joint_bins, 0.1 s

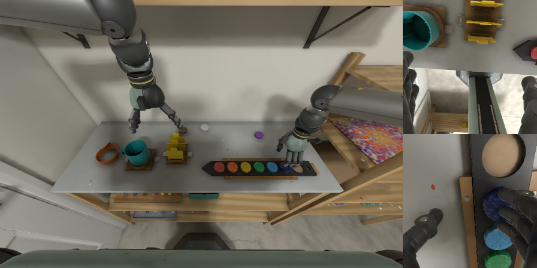R joints 115 60 -126 106 -74 10 -47, 479 -379 37, -4 0 -100, -100 -1 4, 69, tips 0 -43 145, 23 42 146, 0 43 146, -23 42 146. L joints 144 29 -123 114 -69 41 -101, 461 151 255, 0 0 -100, 0 -100 0, 126, tips 0 76 145, 23 -74 147, 0 -74 147, -23 -74 147. Torso joints 702. Base. Camera 131 1 568, 68 0 -74, 0 -100 0

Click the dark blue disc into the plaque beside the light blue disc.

131 128 130 128 125 131 128 137 128 128 128 128 128 128 128 128 128 128 128 128 128 128 128 128 128 128 128 255 128 128 128 128 128 128 128 128 128 128 128 128 128 128 128 128
